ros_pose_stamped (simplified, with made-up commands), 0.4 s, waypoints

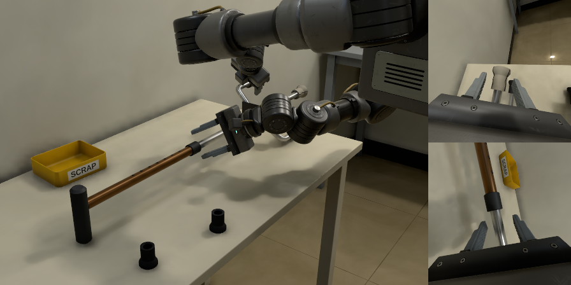R 516 224 75, 75 46 -47, 49 8 87, 56. L 637 -82 133, 49 -55 -68, -85 -13 -51, 56. Base. Camera -341 1004 607, 66 -63 -42, -69 -72 0
right_pose: {position: {x: 0.5165, y: 0.2237, z: 0.0746}, orientation: {x: 0.489, y: 0.704, z: 0.472, w: 0.207}}
right_gripper: {position: 0.0558}
left_pose: {position: {x: 0.6365, y: -0.0816, z: 0.1329}, orientation: {x: 0.636, y: -0.659, z: 0.401, w: 0.017}}
left_gripper: {position: 0.0558}
base: {forward: 0.0000, left: 0.0000, turn_left: 0.000}

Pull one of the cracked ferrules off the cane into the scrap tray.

right_pose: {position: {x: 0.5166, y: 0.2237, z: 0.0744}, orientation: {x: 0.489, y: 0.704, z: 0.472, w: 0.207}}
right_gripper: {position: 0.0159}
left_pose: {position: {x: 0.6364, y: -0.0815, z: 0.1327}, orientation: {x: 0.636, y: -0.659, z: 0.401, w: 0.017}}
left_gripper: {position: 0.0158}
